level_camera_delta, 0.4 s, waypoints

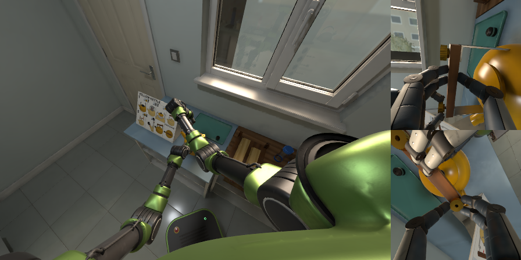R -53 721 577, 1 100 -1, -89 0 -45, 17, tips 0 -18 145, 12 18 147, -12 14 145. L 17 755 524, 51 14 85, -7 99 -12, 11, tips 0 8 141, 12 -20 145, -12 -20 146. Base. Head -18 52. Camera 925, 0 79 61, 100 0 0

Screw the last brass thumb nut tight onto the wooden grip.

R500500500500407500499t500501499i500498499m500504500 L498510498498500501489t500485492i500523491m500523492 B500500500 E498500
